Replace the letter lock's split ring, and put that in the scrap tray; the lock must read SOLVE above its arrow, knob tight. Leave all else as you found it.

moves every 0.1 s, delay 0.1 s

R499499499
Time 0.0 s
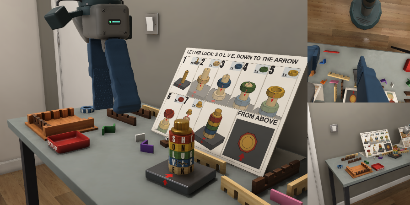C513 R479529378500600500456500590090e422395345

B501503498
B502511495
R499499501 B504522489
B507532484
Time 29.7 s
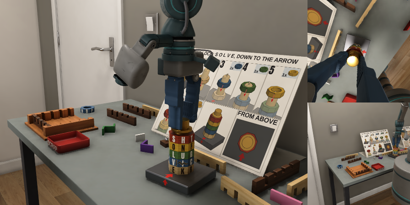C513 R512550416499600501437500423031e446417409

R502499498499479499500
hold
hold
R499499500500500500515
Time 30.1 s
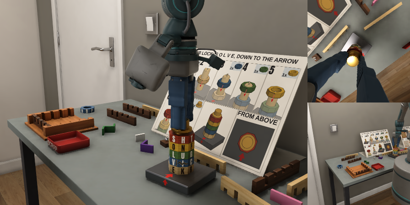C513 R513550416499600500459500409031e446417409

R499499500500500500511
hold
hold
R499499500500503500500
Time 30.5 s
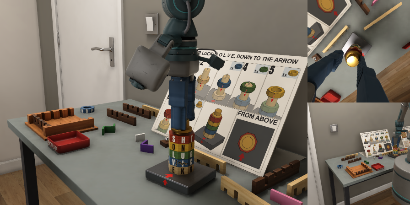C513 R513550416499600500459500409042e447417409

R496498500500515499500
R493498500500530499500
R492498503500541500500
R494498505500548500500
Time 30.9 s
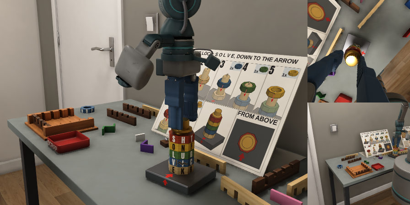C513 R511550416500600500433500426042e446416409

R495499507500551500500
R496499508500551500500
R498499509500551500500
R499498509500551499500
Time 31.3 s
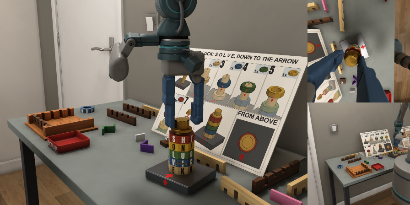C513 R510550419500600500400500492042e445415410

R501498508500551499500
R502499508501552499500
R504499507501552500500
R505499506500551500500
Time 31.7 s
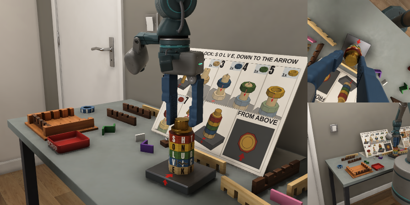C513 R511550422500600500424500565042e445416412

R507499504500551500500
R507499503500551499500
R507499501500551499500
R507498500500551499500
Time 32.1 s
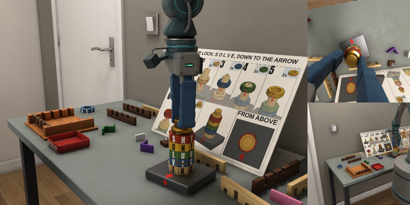C513 R514550424500600500491500600042e447418413

R507498498500551499500
R507499496500551499500
R506499494500551499500
R505499494500551499500
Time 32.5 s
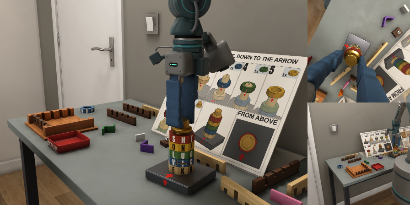C513 R517550423500600500563500577042e448419413

R504498493500551499500
R502499492500551499500
R500499491499551500500
R498499491499551500500
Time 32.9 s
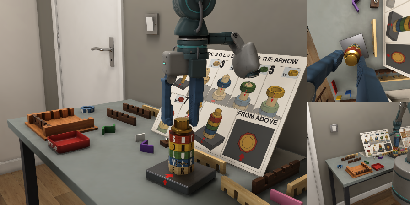C513 R519550420500600500599500511042e449420411

R497499492500551499500
R496498493500550499500
R494499495500545500500
R493500498499537500460
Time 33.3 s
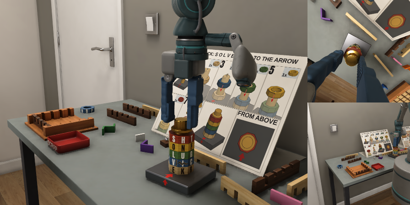C513 R518549416500600500580500440042e449420410

R495500500499521500460
R498499501500507500460
R499498500500500500461
hold
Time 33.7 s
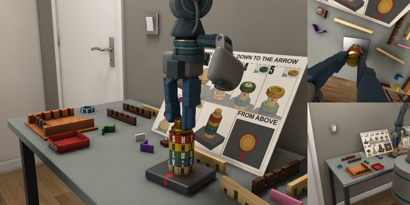C513 R517550416500600500560500420031e448419409

hold
R499498500500497500500
R500498501500485500500
R501498503500470500500
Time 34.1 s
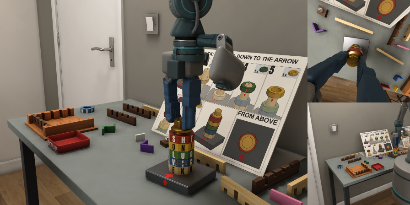C513 R517550416500600500565500424031e448419409

R502498505500459501500
R501498506500452501500
R500498506501449500500
R499498507501449501500
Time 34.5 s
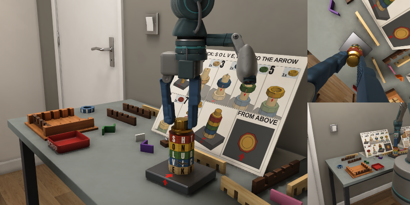C513 R518550418500600499598500478031e449420411

R498498507501449501500
R497498506501449501500
R495498506500449501500
R494498505500449501500
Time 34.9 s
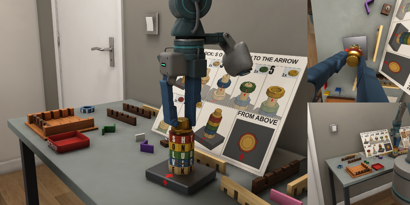C513 R518550421501600499585499552031e448420412

R493498504500449502500
R493498503500449502500
R492498501500449501500
R492498500499448501500
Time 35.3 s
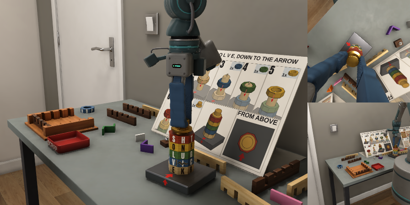C513 R515550423501600500525499597031e447418413

R492498499499448501500
R493498498499449501500
R493498497499449501500
R494498495499449501500
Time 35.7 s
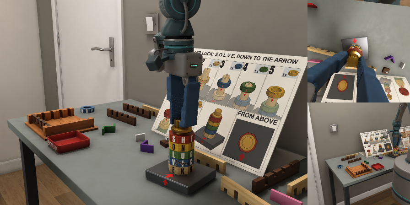C513 R512550423501600501449500586031e446417413

R495498495499449501500
R496498494499449500500
R497498493499449500500
R498498493499449500500
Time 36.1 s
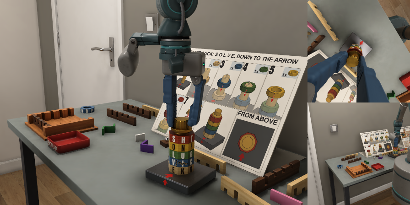C513 R511550420500600501403500526031e445416411

R500498493499449500500
R501498493499448500500
R502498494499448500500
R503498495499450500500
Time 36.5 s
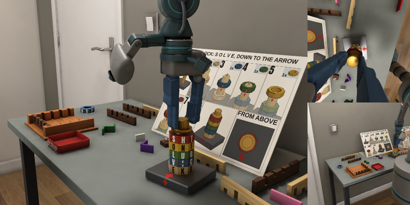C513 R511550417500600501413500450031e445416410

R503498496499456500500
R503498497499464500500
R501498499499479500500
hold
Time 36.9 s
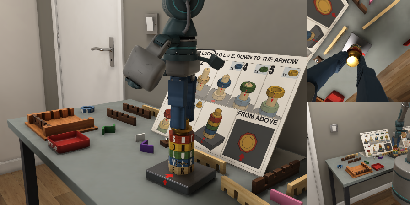C513 R513550416499600501457500410031e446417409

R499498500499499500500
hold
hold
R499498500500500500514
R499498500500500500511
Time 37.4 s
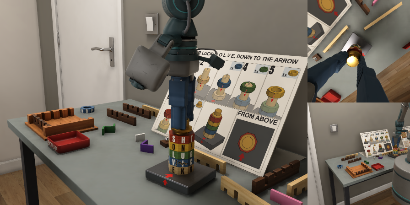C513 R513550416499600501459500409031e446417409

hold
hold
R498499500499503500500
R496499500499515500500
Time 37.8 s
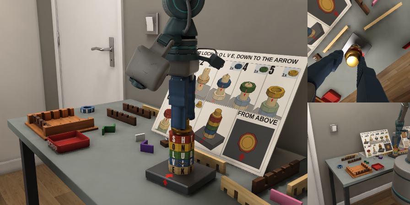C513 R513550416499600501459500409042e446417409

R493498500500529499500
R493498502500541499500
R493498505500549500500
R494499508500551500500
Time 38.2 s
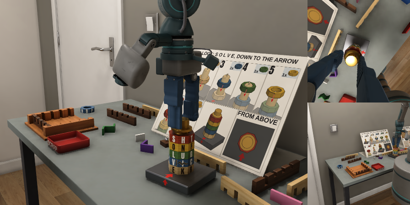C513 R511549416500600500427500432042e445416409

R496499508500551500500
R498499509500551500500
R500499509500551500500
R501499508500551499500
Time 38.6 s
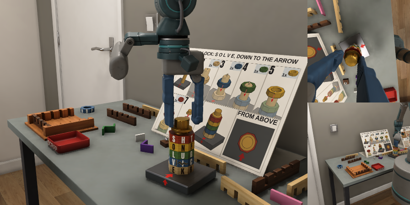C513 R510549419500600500400500502042e445415411

R502498507500552499500
R504498507501552499500
R505499506501551499500
R506499504500551500500
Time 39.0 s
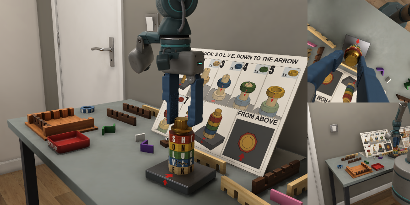C513 R511549423500600500431500572042e445416413

R507498503500551500500
R508499501500551499500
R508499500500551499500
R507499498500551499500
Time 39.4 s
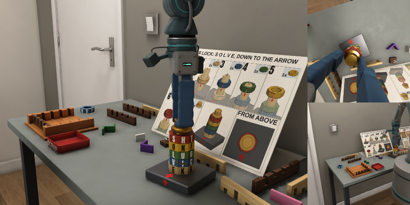C513 R514549424500600500501500600042e447418414

R507498496500551499500
R506499495500551499500
R505499494500551499500
R503499493500551499500
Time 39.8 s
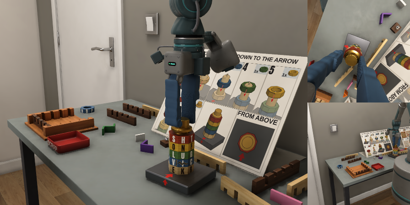C513 R518549423500600500570500571042e449420413

R502498492500551499500
R500499491499551500500
R499499491499551500500
R497499492500551499500
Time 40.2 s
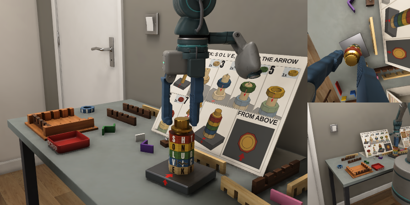C513 R519549419500600500600500501042e449420411

R495498493500550499500
R493499495499545500500
R494500498499536500460
R495500500500521500460
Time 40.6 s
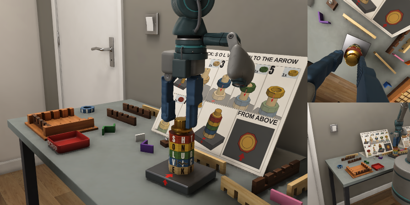C513 R518549416500600500575500434042e448419409

R497499500500507500460
R498498500500501500468
R499498500500497500500
R500498501500484500500
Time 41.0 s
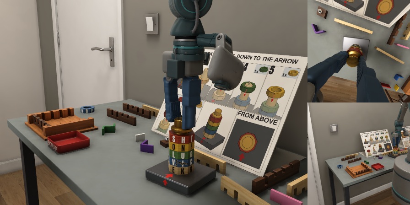C513 R517550416500600500560500420031e448419409

R501498503500469501500
R501498504500457501500
R501498506500451501500
R500498506501448501500
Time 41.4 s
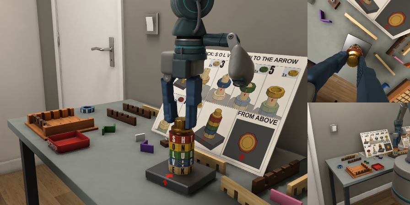C513 R518550417500600499587500451031e449419410

R499498507501448501500
R498497506501448501500
R496497506500448501500
R495497505500448501500
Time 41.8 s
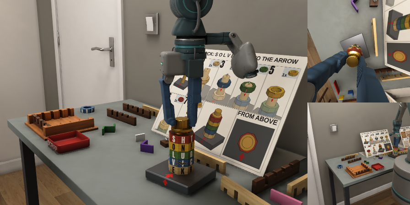C513 R518550420501600499596499527031e448419412

R494497504500448502500
R494497503500448502500
R493497502500449502500
R493497501499449501500
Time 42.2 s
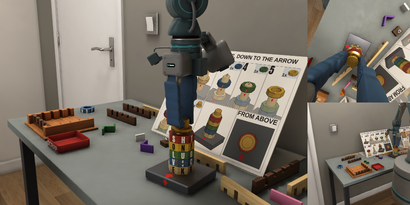C513 R516550423501600500549499587031e447418413

R492497500499448501500
R493497498499448501500
R493497498499449501500
R494497497500455500500
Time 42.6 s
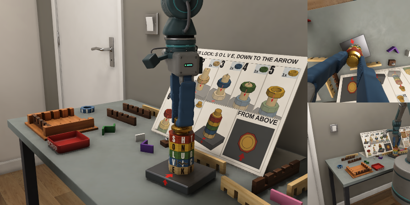C513 R513549423500600500474500596031e446417413

R495497497500463500500
R497495498500479500500
R499493499500493500500
R499489500
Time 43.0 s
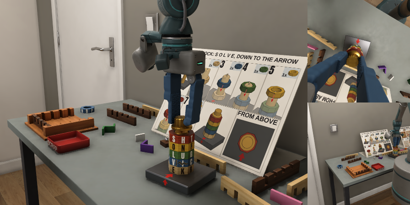C513 R512549422500600501428500569031e445416412

R499487500
R498486500
R499489500
R499493500
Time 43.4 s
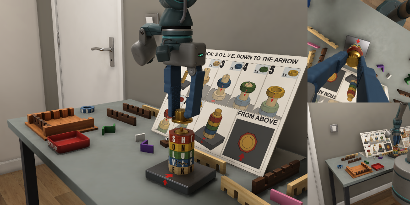C513 R511544422500600501428500569031e443413412

hold
hold
hold
R492494503
R484492508
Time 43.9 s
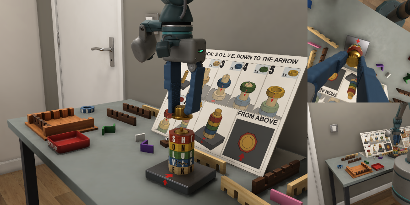C513 R511543422500600501428500569031e442413412

R473499514
R464510519
R461517520
R461518520
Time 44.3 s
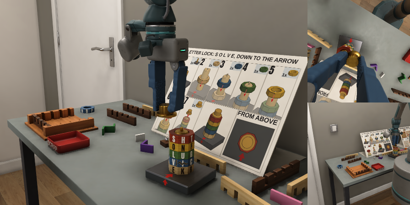C513 R501544428501600500428500569031e437409415

R464523518
R468528516
R478535511
R487538506
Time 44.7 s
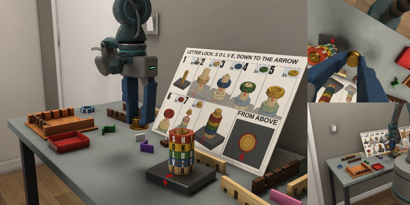C513 R486555436501600500428500569031e437410421

R495532501
R498520500
R499508499
hold
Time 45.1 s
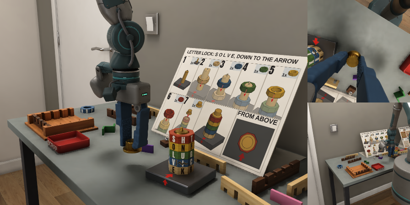C513 R483569437500600500428500569031e444418425

R499498500
hold
R499500500
R500505499
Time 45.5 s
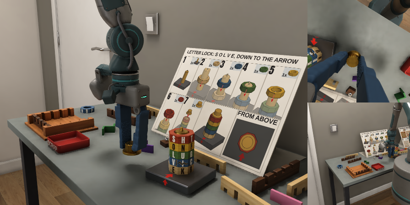C513 R483569437500600500428500569031e444418425

R500511499
R499516499
R499517500
R499513500500500500500
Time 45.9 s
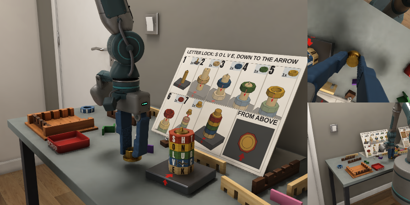C513 R483574437500600500428500569031e448422426

R499509500
R499504499
hold
hold
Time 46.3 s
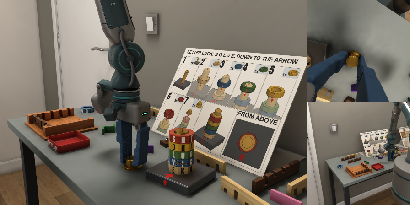C513 R483579437500600500428500569031e450426427

R499500499500500500514
R499500499500500500512
hold
R500498500
